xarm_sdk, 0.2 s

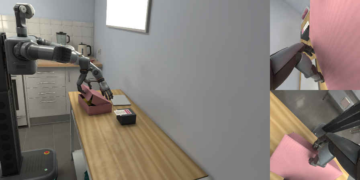R 479 -143 963, 52 7 -85, -84 -13 -53, 39, tips 17 19 124, 26 74 125, 6 74 125, -15 75 121. L 649 -79 868, 28 9 -96, -22 97 2, 86, tips 17 5 124, 28 -97 125, 6 -98 125, -17 -98 121. Base. Camera 254 -1598 1478, 38 87 -32, 92 -37 9
right.set_servo_cartesian([479.4, -143.1, 963.4, -148.2, -0.3, -81.4])
right.set_gripper_position(346)
right.move_thumb(16.7, 18.7, 124.0)
right.move_index(26.0, 74.3, 124.7)
right.move_middle(5.6, 74.5, 124.5)
right.move_ring(-15.1, 74.8, 120.7)
left.set_servo_cartesian([649.1, -79.4, 868.1, 178.7, 17.2, -167.4])
left.set_gripper_position(762)
left.move_thumb(16.6, 4.7, 124.0)
left.move_index(28.2, -97.4, 125.1)
left.move_middle(5.6, -98.3, 125.1)
left.move_ring(-17.2, -98.3, 121.1)
base.move(0.0, 0.0, 0.0)

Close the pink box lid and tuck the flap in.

right.set_servo_cartesian([477.6, -143.9, 955.9, -143.8, -0.3, -81.9])
right.set_gripper_position(344)
right.move_thumb(16.4, 18.3, 123.9)
right.move_index(25.6, 74.3, 124.7)
right.move_middle(5.6, 74.6, 124.8)
right.move_ring(-14.6, 74.9, 120.5)
left.set_servo_cartesian([649.0, -79.4, 867.9, 178.6, 17.2, -167.6])
left.move_thumb(16.7, 4.6, 124.0)
left.move_index(28.2, -97.5, 124.1)
left.move_ring(-17.6, -98.0, 121.0)
base.move(-0.2, 0.0, 0.0)
